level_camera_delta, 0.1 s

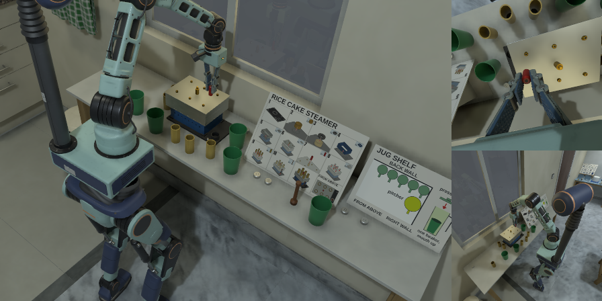R 10 1079 1507, 1 100 -1, -80 1 60, 16. Base. Camera 1308, 4 69 72, 100 -6 0

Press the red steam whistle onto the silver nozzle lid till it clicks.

R466487536500500501484
